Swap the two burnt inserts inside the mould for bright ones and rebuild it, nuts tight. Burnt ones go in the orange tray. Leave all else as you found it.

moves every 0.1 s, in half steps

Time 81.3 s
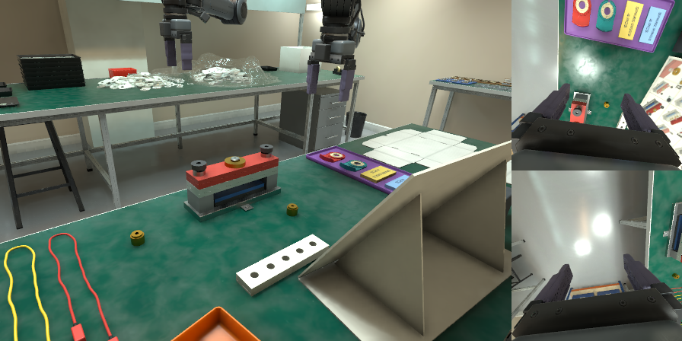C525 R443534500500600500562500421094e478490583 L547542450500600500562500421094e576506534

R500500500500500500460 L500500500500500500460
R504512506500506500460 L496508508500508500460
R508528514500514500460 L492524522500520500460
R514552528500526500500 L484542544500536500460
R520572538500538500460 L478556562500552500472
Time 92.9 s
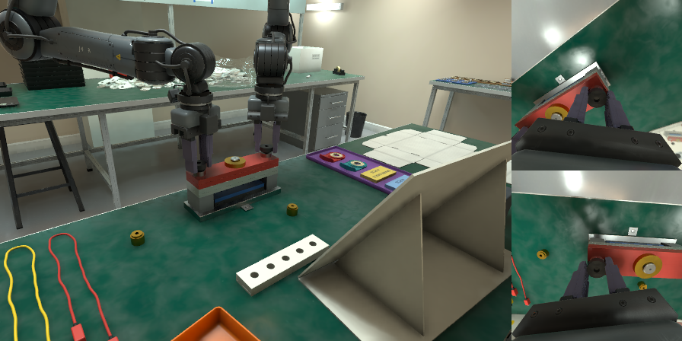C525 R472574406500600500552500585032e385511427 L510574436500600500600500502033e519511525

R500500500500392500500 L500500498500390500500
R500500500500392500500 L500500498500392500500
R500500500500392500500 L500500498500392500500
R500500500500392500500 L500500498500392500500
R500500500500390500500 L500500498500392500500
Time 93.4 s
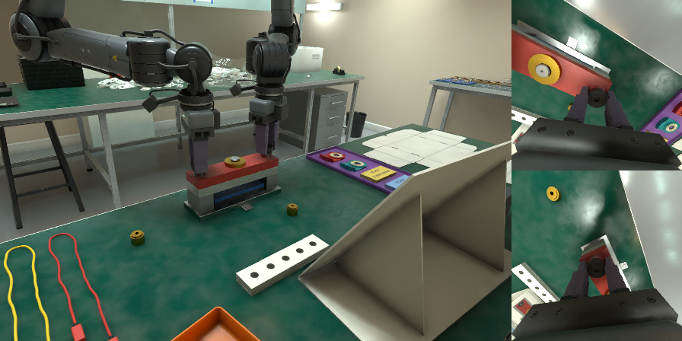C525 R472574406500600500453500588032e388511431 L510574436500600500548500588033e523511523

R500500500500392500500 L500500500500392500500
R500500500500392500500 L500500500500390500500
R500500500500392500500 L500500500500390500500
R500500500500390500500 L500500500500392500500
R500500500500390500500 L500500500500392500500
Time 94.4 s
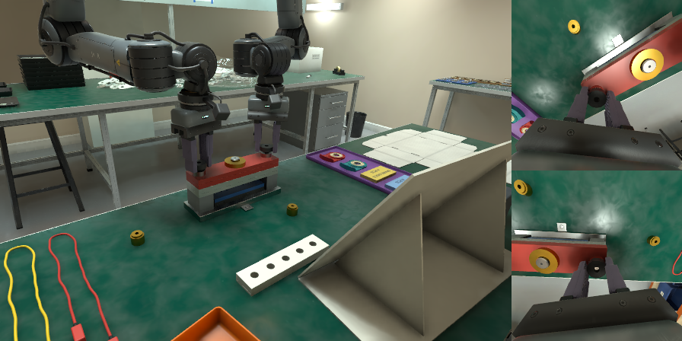C525 R472574406500600500447500415032e398513436 L510574435500600500400500498033e529513513

R500500500500398500500e502500500 L500500500500398500500e506500494
R500500500500438500500 L500500500500438500500
R500500500500478500500 L500500500500478500500
hold
hold
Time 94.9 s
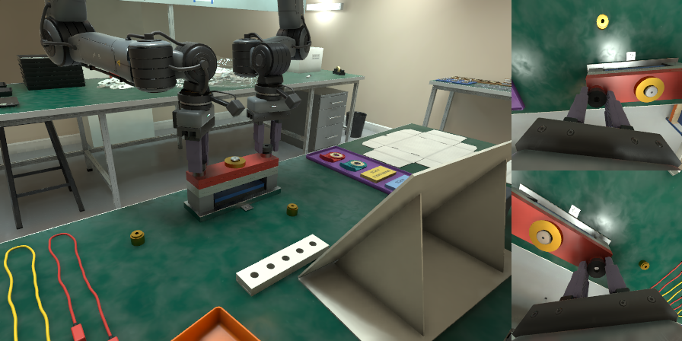C525 R472574406500600500483500401032e399514437 L510574435500600500408500460033e530514512

R500500500500502500512 L500500500500500500511
hold
hold
hold
hold
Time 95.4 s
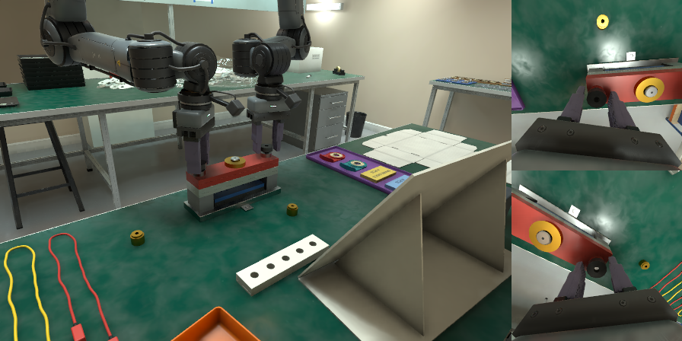C525 R472574406500600500482500402044e399514437 L510574435500600500408500460044e530514512

hold
R500500500500506500500 L498500500500508500500
R500500500500546500500 L498500500500546500500
R500500500500588500500 L500500500500588500500
R498500498500606500500 L500500500500606500500
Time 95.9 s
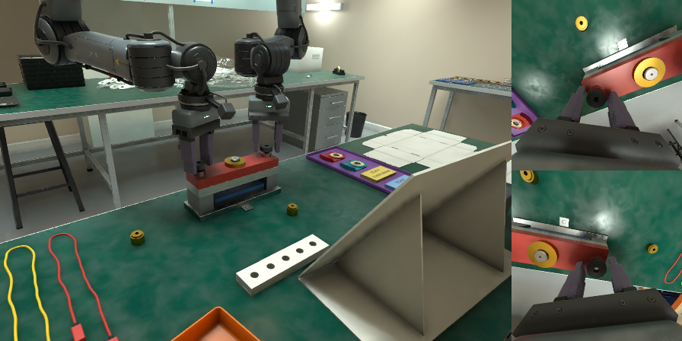C525 R472574406499600500441500419044e396513436 L510574436500600500400500505044e529513514

R500500500500608498500 L500500500500608500500
R500500500500608498500 L500500500500610500500
R500500500500608500500 L500500500498610500500
R500500500500608500500 L500500500498608500500
R500500500498610500500 L500498500500608500500
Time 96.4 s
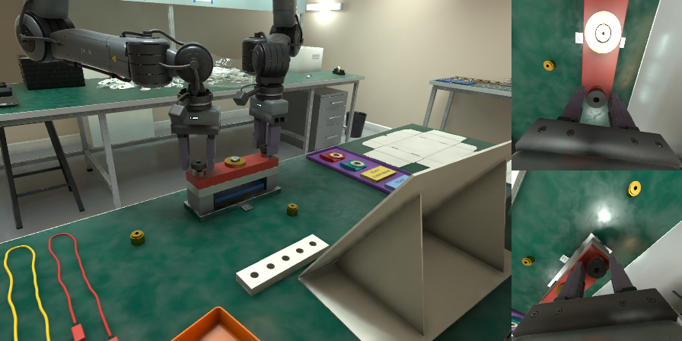C525 R472574406500600500401500510044e389512433 L510574436500600500454500589044e525512521

R500498500498610500500 L500498498500608500500
R500498498500608500500 L500500500500608500500
R500500500500608500500 L500500502500608500500
R500500502500608500500 L500500500500608500500
R500500500500608500500 L500500498500608500500
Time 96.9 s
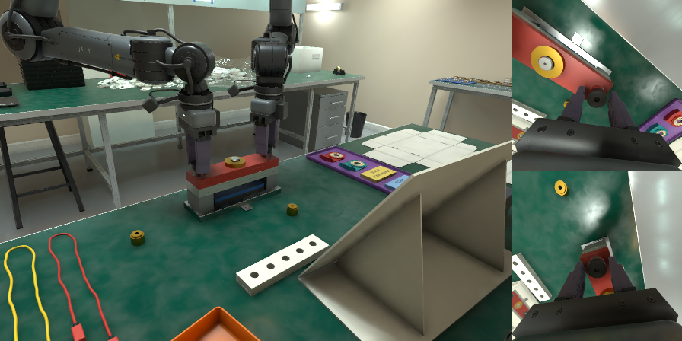C525 R472574406500600500459500591044e385511428 L510574435500600500554500584044e521511525

R500500500500608500500 L500500500500608500500
R502500500500608500500 L500500500500608500500
R500500500500608500500 L500500500500608500500
R500500498498608500500 L500500500502608500500
R500500500498608500500 L500500500502608500500
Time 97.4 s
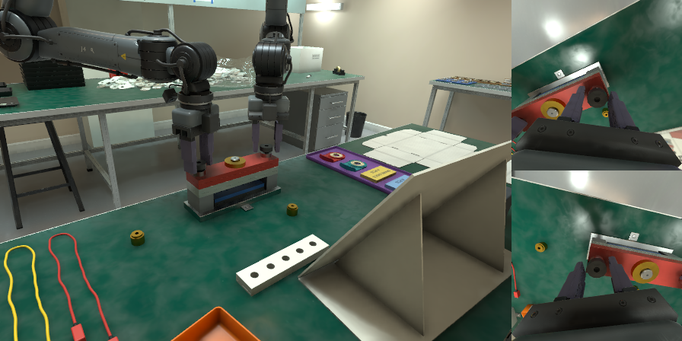C525 R472574406500600500558500581044e384511424 L510574436500600500600500496044e516511525

R500500500500608500500 L500500498500610500500
R500500500500608500500 L500500500500608500500
R500500502500608500500 L500500502500608500500
R500500498500608500500 L500500500500608500500
R500500500500608500500 L500500500500608500500
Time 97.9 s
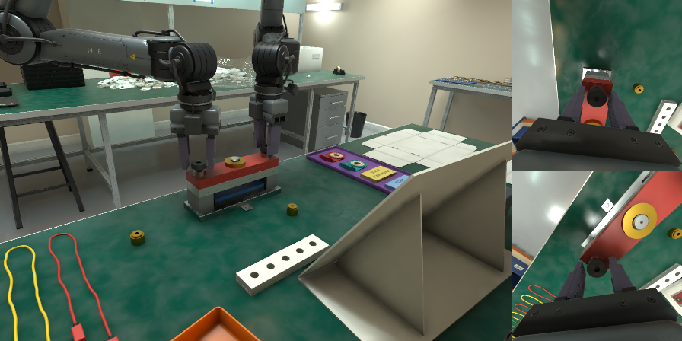C525 R472574406500600500600500491044e386512419 L510574436500600499546499411044e512511523

R500500500500610500500 L500500500502608500500
R500500500500610500500e520506472 L500500500502608500500
R500500500500608500500 L500500498500610500500
R500500500500608500500 L502500500500610500500e476506472
R500502500500608500500 L500500500500608500500
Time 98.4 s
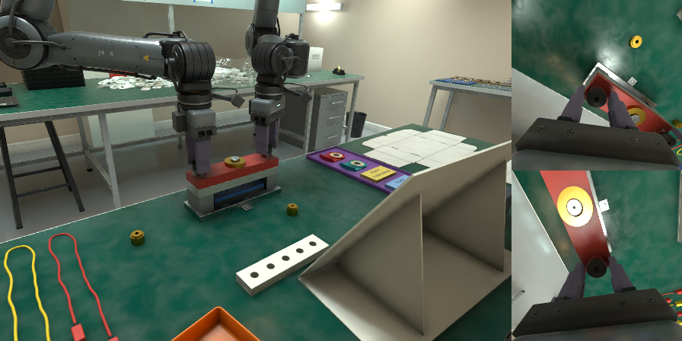C525 R472574406500600500541500409044e391513413 L510574436500600500446500416044e506513518

R500502500500608502500e510502484 L498500500500608500500e484502482
R502500500500608502500e502500490 L500500500500608500500e492500494
R500500500500608500500e500500496 L500500500502608500500e496500498
R500500500500602500500e504500494 L500500500500602500500e500500500
R500500500500564500500 L500500500500562500500
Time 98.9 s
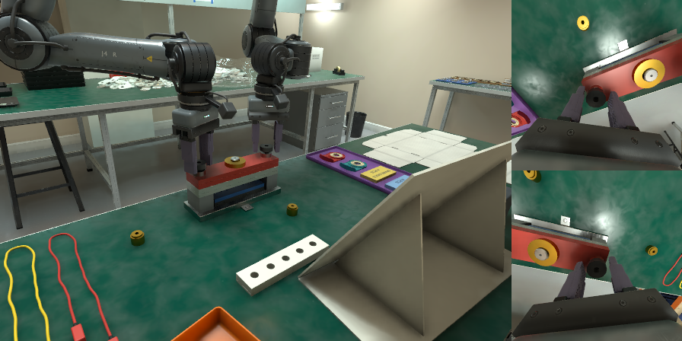C525 R472574406500600500448500415044e393514411 L510574436500600500400500497044e504513516

L502500500500520500500
L500500500500504500500
R500500500500500500460 L498500500500500500460
R500500500500500500460 L500500500500500500460
R500500500500500500460 L500500500500500500460
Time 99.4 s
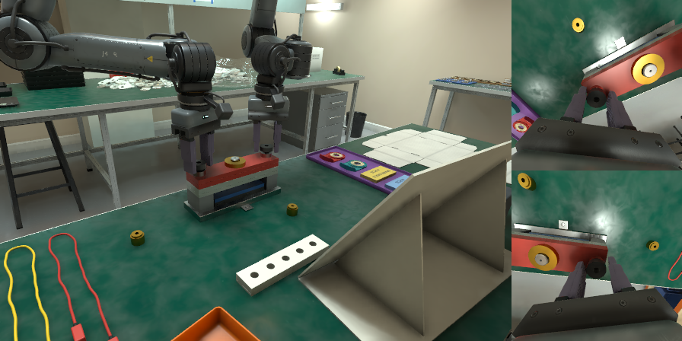C525 R472574406500600500445500417035e393514410 L510574435500600500400500501034e503513515

R500500500500498500460 L500500500500500500462
R498500500500498500490
R498500500500500500490
R498500500500492500490 L500500500500492500500
R498500500500454500500 L500500500500452500500
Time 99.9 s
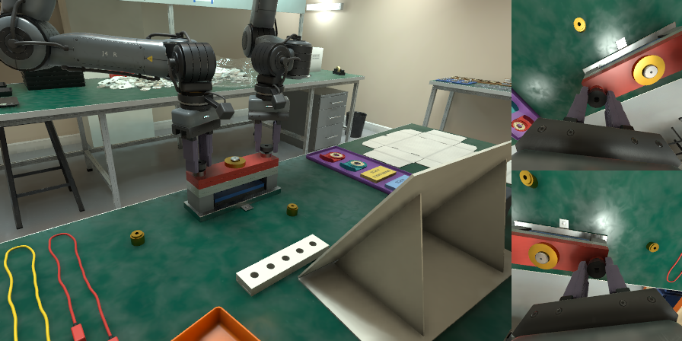C525 R472574406500600500451500413033e393514410 L510574435500600500400500494033e504513515

R498500500500412500500 L500500500500412500500
R498500500500394500500 L498500500500394500500
R498500500500390500500 L498500500500390500500
R498500498500390500500 L498500500500392500500
R498500498500390500500 L498500500500392500500
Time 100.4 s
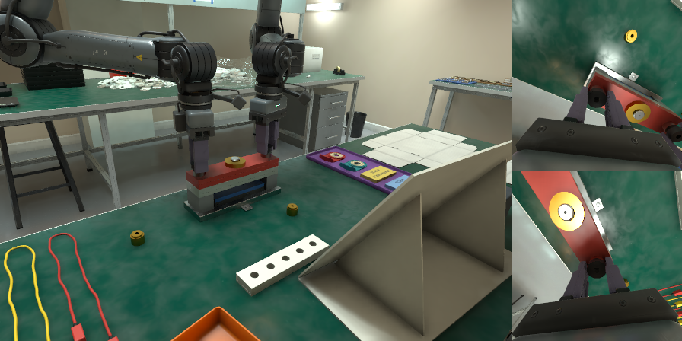C525 R472574406500600500547500412032e388512416 L510574435500600500452500412033e509512521

R498500498500390500500 L498500500500390500500
R498500498500390500500 L498500500500390500500
R498500498500390500500 L498500500500392500500
R500500498500390500500 L498500500500392500500
R500500498500390500500 L498500498500392500500
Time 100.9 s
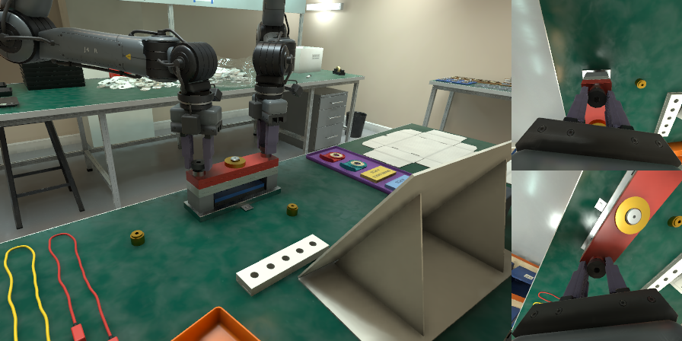C525 R472574406500600500600500496032e385511421 L510574436500600500552500415033e513511525

R500500498500390500500 L498500498500392500500
R500500498500390500500 L498500498500392500500
R500500498500390500500 L498500498500392500500
R500500498500390500500 L498500498498390500500
R500500498500392500500 L498500498498390500500
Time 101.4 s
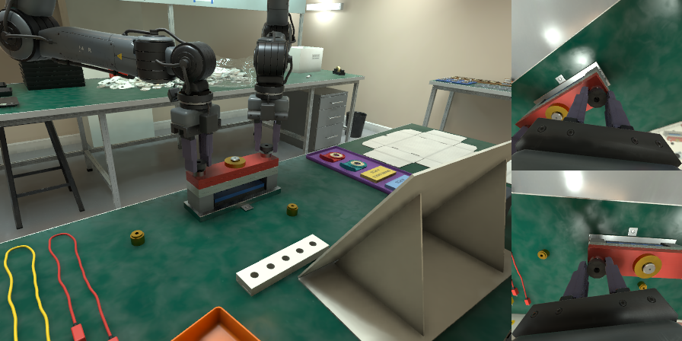C525 R472574406500600500552500585032e384511426 L510574436500600500600500503033e518511525

R500500498500392500500 L498500498500392500500
R500500498500390500500 L500500498500392500500
R500500498500392500500 L500500498500392500500
R500500498500392500500 L500500498500392500500
R500500500500392500500 L500500498500392500500e520506480
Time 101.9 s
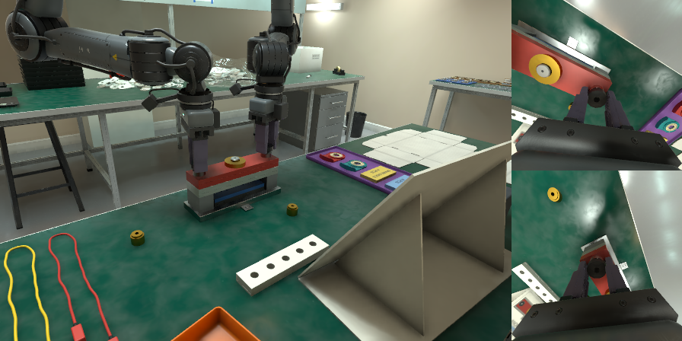C525 R472574406500600500453500588032e387511430 L510574436500600500548500588033e523511523

R500500500500392500500 L500500498500392500500
R500500500500390500500 L500500498500390500500
R500500500500390500500 L500500498500390500500
R500500500500392500500 L500500498500392500500
R500500500500392500500 L500500500500392500500
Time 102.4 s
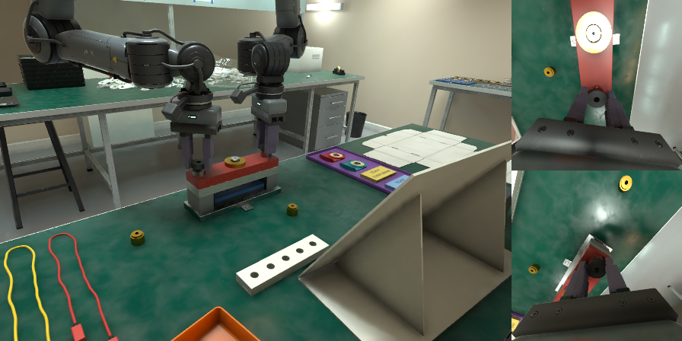C525 R472574406500600500401500514032e392512434 L510574436500600500457500591033e528513517

R500500500500392500500 L500500500500392500500
R500500500500392500500 L500500500500392500500e512502480
R500500500500390500500e522502510 L500500500500390500500e504500492
R500500500500390500500e510502504 L500500500500390500500e502500498
R498500500500392500500e502500502 L500500500500392500500e504500496
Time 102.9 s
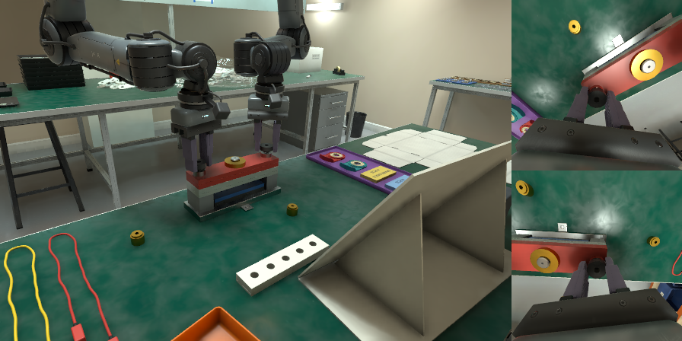C525 R472574406500600500447500415032e398513437 L510574435500600500400500498033e530513513

R498500500500400500500e502500502 L500500500500400500500
R498500500500438500500 L498500500500436500500
R498500500500478500500
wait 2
L498500500500500500500
hold
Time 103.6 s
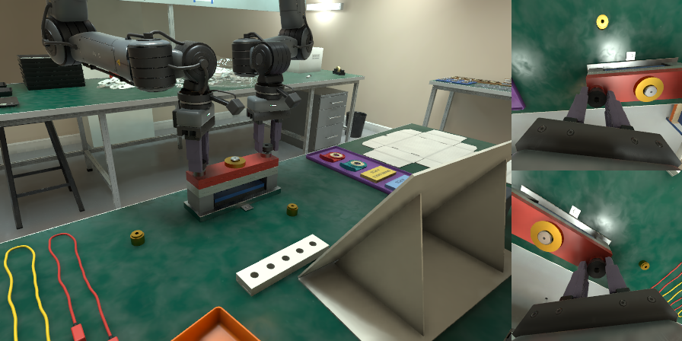C525 R472574406500600500483500401033e399513437 L510574435500600500408500461033e531513511

R498500500500500500511 L498500500500500500511
hold
hold
hold
hold
hold
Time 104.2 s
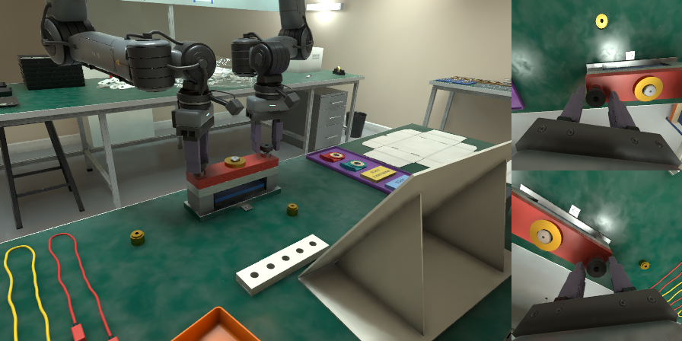C525 R472574406500600500483500401044e399513437 L510574435500600500408500461044e532513511

R502500498500526500500 L502500500500526500500
R502500498500570500500 L502500500500570500500
R500500502500598500500 L500500500500598500500
R498500502500608500500 L498500500500608500500
R500500500500610500500 L500500500500608500500
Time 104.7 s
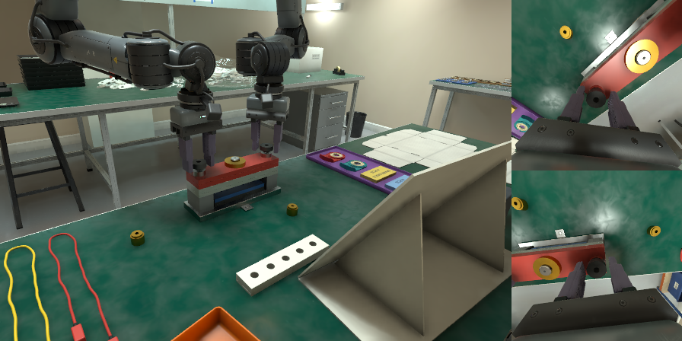C525 R472574406500600500419500441044e394513435 L510574435500600500407500536044e529513515

R500500500500608500500 L500500500498608500500
R500500500500608500500 L500500500498608500500
R500500500500608500500 L500500500500610500500
R500500500498608500500 L502500500500608500500
R500498500498608500500 L500500500500608500500
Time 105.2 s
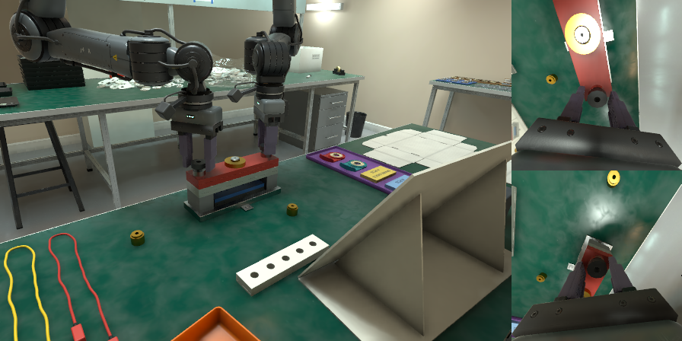C525 R472574406500600500409500540044e388511431 L510574435500600500484500599044e524512522

R498500500500608500500 L498500500500608500500
R500500500500608500500 L500500500500608500500
R502500500500608500500 L500500500500608500500
R500500498500608500500 L500498500500608500500
R500500500500608500500 L500498500500608500500
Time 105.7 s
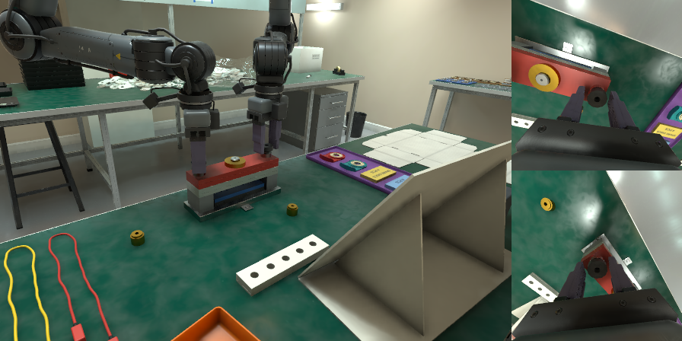C525 R472574406500600500489500599044e385511428 L510573435500600500577500563044e520511525

R500500500498608500500 L500500500500608500500
R500500500498608500500 L500500500500608500500
R500500498500608500500 L500500500502608500500
R500500500500608500500 L500500500502608500500
R500500500500610500500 L500500500500608500500
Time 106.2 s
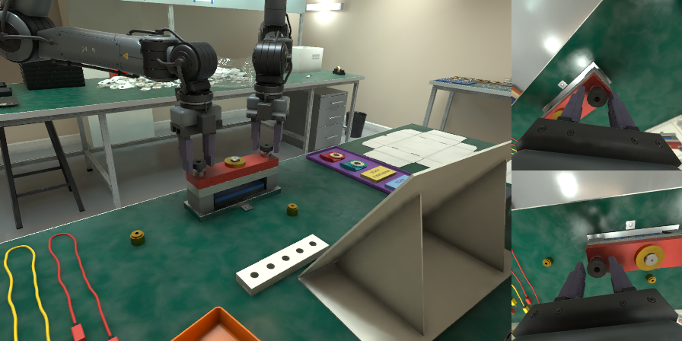C525 R472574406500600500581500559044e385511422 L510574435500600500594500465044e515511525

R500500500500608500500 L500500500500608500500
R502500502500608500500 L500500500500610500500
R500500500500608500500 L500500500500608500500e472506482
R500500498500608500500 L500500500500608500500
R498500500500608500500e518506468 L500502500500608500500
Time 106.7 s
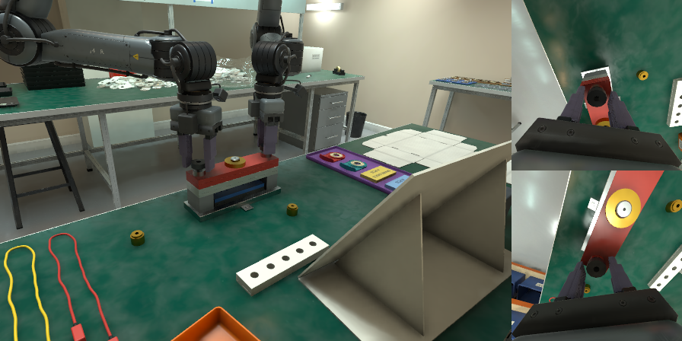C525 R472574406500600500592500460044e387512418 L510574435500600499516499401044e509512522

R500500500500608500500 L500502500502608500500
R500500500500608500500 L500500500502608500500
R500500500500608500500 L500498498500608500500
R500500500500608502500e514502478 L500500500500608500500e484502480
R502500500500608502500e508500488 L500500500500608500500e492500490
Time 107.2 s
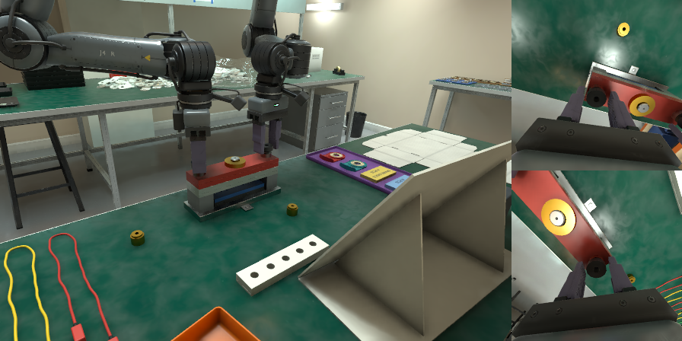C525 R472573406500600500512500401044e392513411 L510574435500600500423500436044e503513516

R500500500500610500500e502500496 L500500500500608500500e498500498
R500500500500610500500e502500496 L500500500500608500500e500500500
R500500500500584500500 L500500500500584500500e500500500
R500500500500538500500 L500500500500540500500
hold
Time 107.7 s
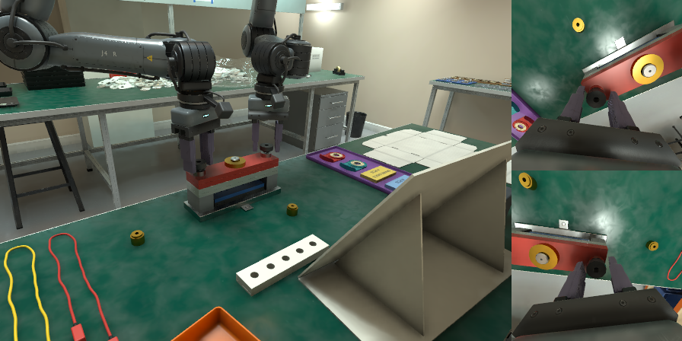C525 R472574406500600500445500416044e393513409 L510574435500600500400500501044e503513516

R500500500500500500500
R500500498500500500460 L500500500500500500460
R500500500500500500460 L500500498500500500460
R500500502500500500460 L500500500500500500460
R500500500
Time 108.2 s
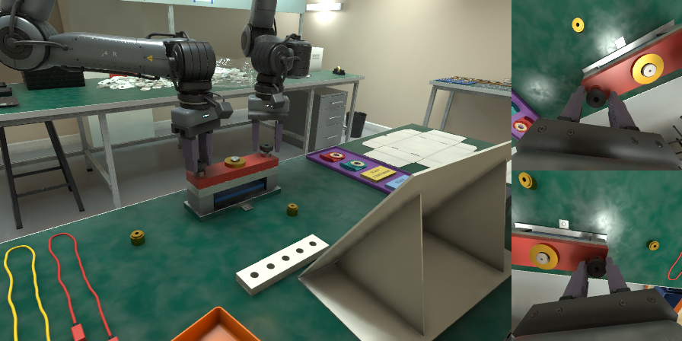C525 R472574406500600500445500417033e393513409 L510574436500600500400500501042e503513515

R500500498500500500466
L500500498500500500465
hold
hold
R500500498500474500500 L500500498500474500500
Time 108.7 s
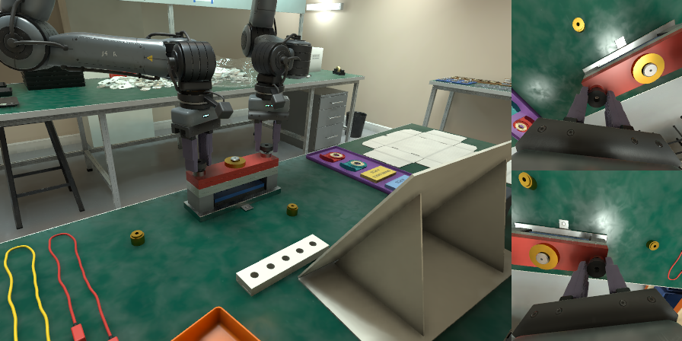C525 R472574406500600500447500415033e393513409 L510574436500600500400500498033e503513515

R500500498500430500500 L500500498500430500500
R500500498500400500500 L500500498500400500500
R500500498500392500500 L500500498500392500500
R500500498500390500500 L500500498500392500500
R500500498500390500500 L500500498500392500500
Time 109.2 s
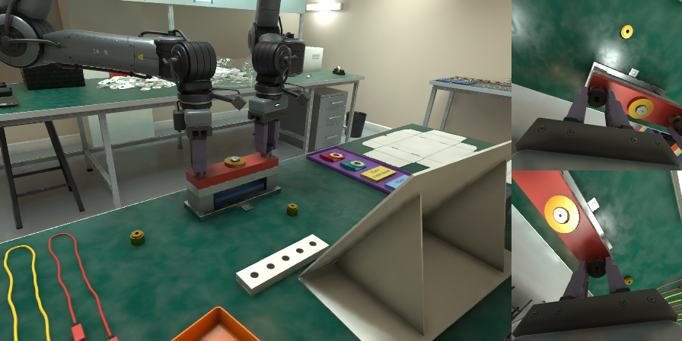C525 R472573406500600500539500408033e389513415 L510574436500600500444500417033e508512521

R500500498500392500500 L500500498500392500500
R500500498500392500500 L500500498500392500500
R500500498500392500500 L500500498500392500500
R500500498500392500500 L500500498500390500500
R500500500500390500500 L500500498500390500500
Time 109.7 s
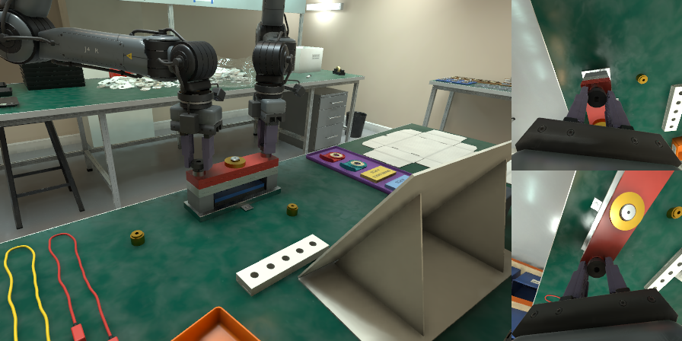C525 R472573406500600500599500487033e385511420 L510574436500600500543500410033e513511525

R500500500500390500500 L500500498500392500500
R500500500500392500500 L500500500500392500500
R500500500500392500500 L500500498500392500500
R500500500500392500500 L500500500500392500500
R500500498500392500500 L500500498500390500500
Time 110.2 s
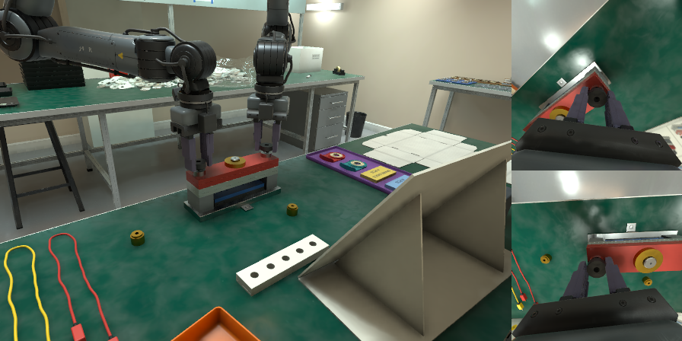C525 R472573406500600500561500579033e384511425 L510573436500600500600500492033e518511525

R500500498500392500500 L500500500500390500500
R500500498500390500500 L500500500498392500500
R500500498500390500500 L498500500500392500500
R500500498500392500500 L498500500500392500500
R500500498500392500500 L498500500500392500500
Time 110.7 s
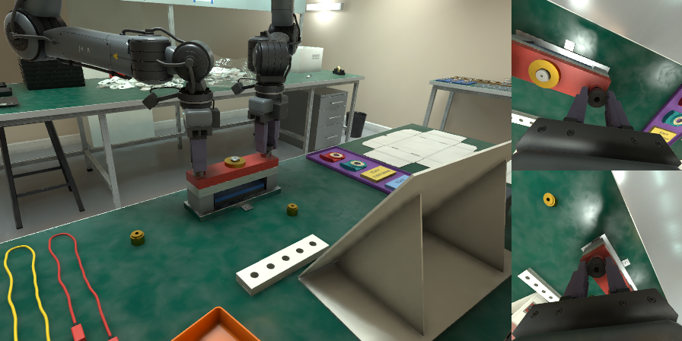C525 R472573406500600500462500592033e386511430 L510573436500600500557500582033e523511523

R500500498500392500500e522506518 L498500500500392500500
R500500498500392500500 L498500498500392500500
R500500498500392500500 L498500498500392500500
R500500498500392500500 L498500498500392500500
R500500498500392500500 L498500498500392500500
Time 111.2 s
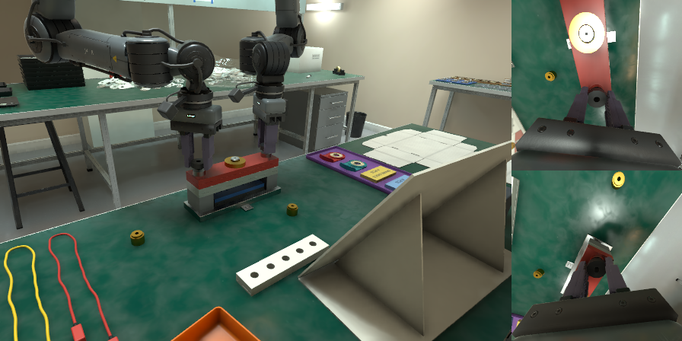C525 R472573406500600500403500524033e392512435 L510573436500600500467500594033e527512518

R500500498500392500500 L498500498498392500500
R500500498500392500500 L498500498498390500500
R500500498500392500500 L498500498500390500500
R500500498500390500500e510502502 L498500498500392500500e506502490
R500500498500390500500e496500494 L498500498500392500500e498500500
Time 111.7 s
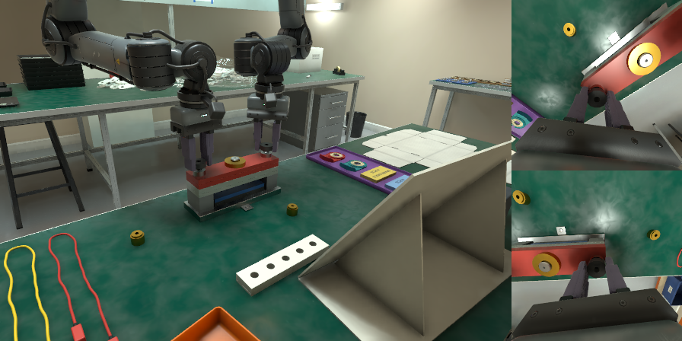C525 R472573406500600500439500421033e399513438 L510573436500600500400500509033e531513513

R500500498500392500500e498500496 L498500498500390500500
R500500498500418500500 L500500498500416500500e504502496
R500500498500460500500 L500500498500462500500
hold
hold
R500500498500500500511 L500500498500500500511
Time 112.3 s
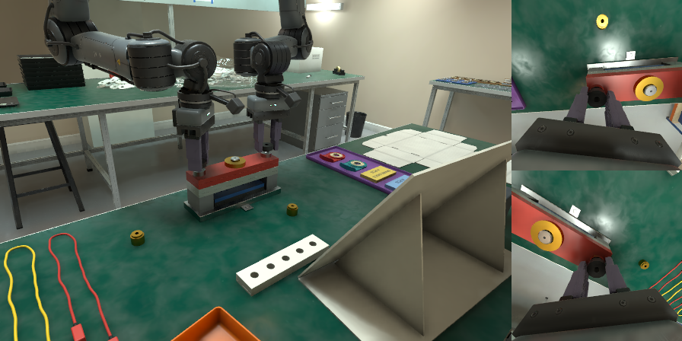C525 R472573406500600500483500401033e400513439 L510573436500600500408500461033e531513512

hold
hold
hold
R500500500
hold
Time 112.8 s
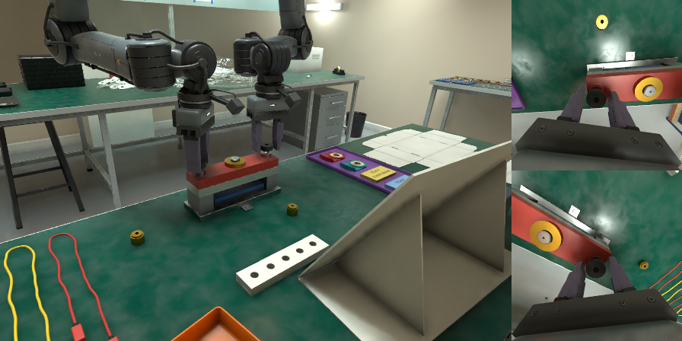C525 R472573406500600500483500401044e400513439 L510573435500600500408500461044e531513512

R500500502500508500500 L500500502500508500500
R500500500500546500500 L500500500500546500500
R500500500500588500500 L498500500500588500500
R500500500500606500500 L498500500500606500500
R498500500500608500500 L500500502498608500500
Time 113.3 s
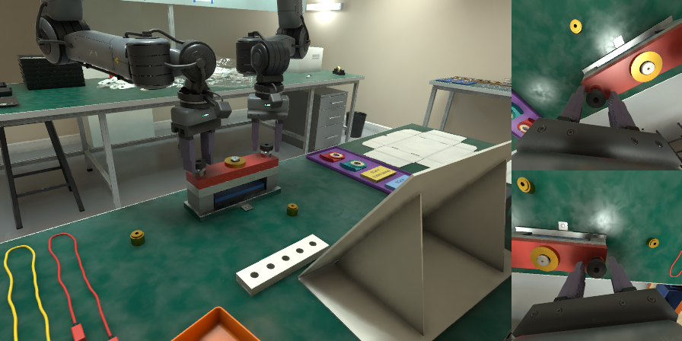C525 R472573406500600500433500426044e395513437 L510573435500600500401500516044e529513516

R500500500498608500500 L502500500498608500500
R500500500498608500500 L500500500500608500500
R500500498500610500500 L500498498500608500500
R500500500500610498500 L500498500500608500500
R500500502500608500500 L498500502500608500500
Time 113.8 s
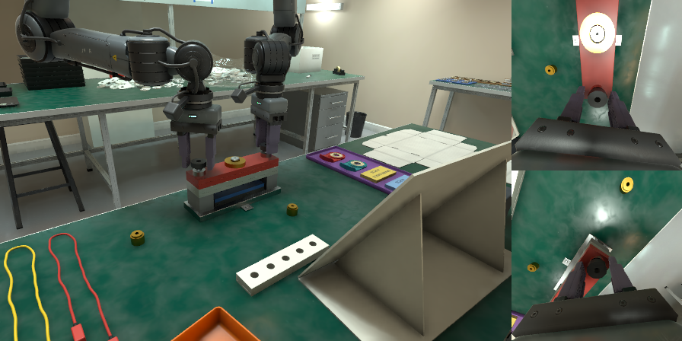C525 R472573406500600500402500521044e389512433 L510573435500600500464500593044e525512522

R500500500500608500500 L500500500500608500500
R502500500498608500500 L502500500500608500500
R500500498498608500500 L500500500500610500500
R500500500500608500500 L498500500500608500500
R500500502500608500500 L500500500500608500500
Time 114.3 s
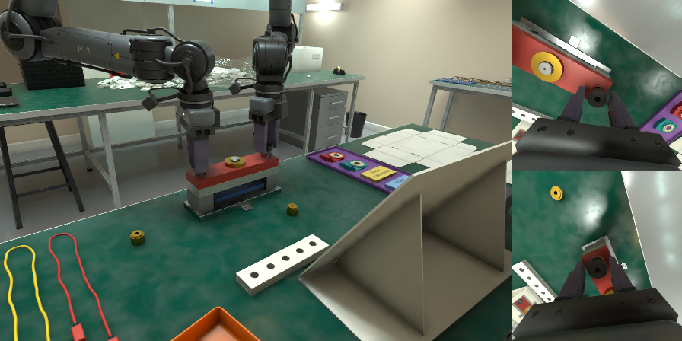C525 R472573406500600500469500595044e385511428 L510573435500600500563500578044e520511525

R500500500500608500500 L500500500500608500500
R500500498500608500500 L500500500500608500500
R500500500500608500500 L500500500500608500500
R500500502500608500500 L500500500500610500500
R500500500500608500500 L500502500502608500500
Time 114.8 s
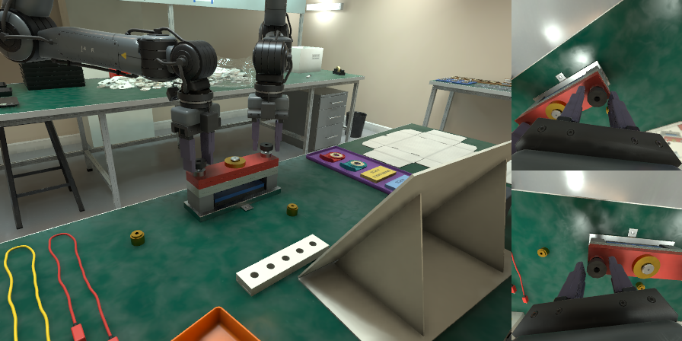C525 R472573406500600500566500575044e384511423 L510573435500600499599500485044e515511526

R500500498500608500500 L500500500502608500500
R500500500500608500500 L500500500500608500500
R500500500498610500500 L500500500500608500500
R500500500500610500500 L500500500500608500500
R500500498500608500500 L500500498500608500500
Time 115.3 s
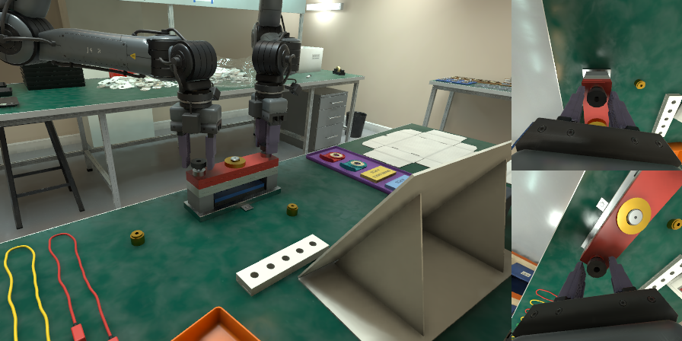C525 R472573405500600500598500479044e386512418 L510573435500600500537500407044e509512523

R500500502500608500500 L500500500500608500500
R500500500500608500500e522504466 L500500500500608500500
R500500500500608500500 L500500500500608500500
R502500500500608500500 L502500500500608500500
R500500500500608500500e510500484 L500500500500608500500
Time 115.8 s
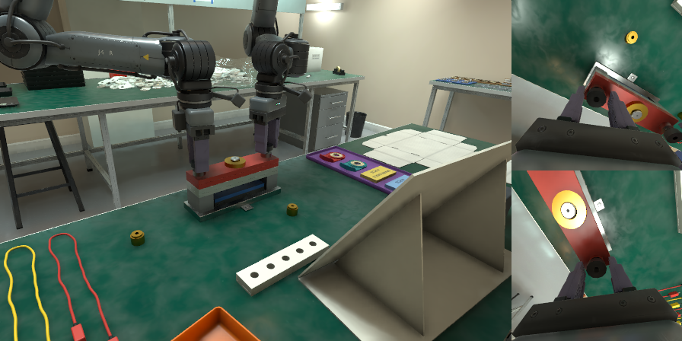C525 R472573406501600500532500405044e392513410 L510573435500600499438499421044e504513517

R500500500500608502500e502500494 L500500500500608500500e490502488
R500500500500608500500 L500500500500610500500e500500498
R500500500500602500500e506500494 L500500500500602498500e502500502
R500500500500562500500 L500500500500562500500
R498500500500520500500 L500500500500520500500
